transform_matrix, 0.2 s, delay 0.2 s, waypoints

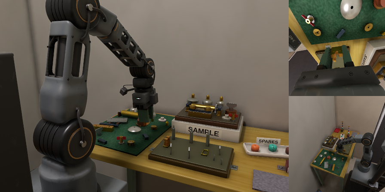R 414 -44 962, 3 -7 -100, 100 4 3, 29. Base. Camera -324 -426 1261, 86 45 -25, 46 -89 -1
matrix: -0.039 0.999 0.034 0.414 0.997 0.041 -0.065 -0.044 -0.067 0.031 -0.997 0.962; gripper: 0.029
base: 0.000 0.000 0.000

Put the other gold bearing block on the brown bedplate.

matrix: -0.040 0.999 0.034 0.401 0.996 0.043 -0.079 -0.147 -0.080 0.030 -0.996 0.961; gripper: 0.024
base: 0.000 0.000 -0.001
